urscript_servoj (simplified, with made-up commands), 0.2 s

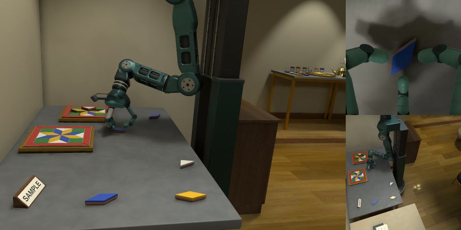R joints 31 -18 122 39 -96 104, 284 -43 18, 0 -1 -100, -61 -79 1, 49, tips 0 -33 136, 28 16 137, -28 16 137. Torso joints 722. Base. Camera 420 1167 419, -28 -92 -27, -96 27 7
servoj([0.5410, -0.3197, 2.1274, 0.6893, -1.6778, 1.8092])
rq_move(170)
set_thumb([0.000, -0.033, 0.136])
set_index([0.028, 0.016, 0.137])
set_middle([-0.028, 0.016, 0.137])
set_torso([0.722])
set_base([0.000, 0.000, 0.0000])

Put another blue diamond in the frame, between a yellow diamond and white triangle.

servoj([0.5412, -0.3219, 2.0946, 0.6875, -1.6508, 1.7885])
rq_move(203)
set_thumb([0.000, -0.022, 0.136])
set_index([0.018, 0.010, 0.137])
set_middle([-0.018, 0.010, 0.137])
set_base([0.000, 0.000, -0.0001])
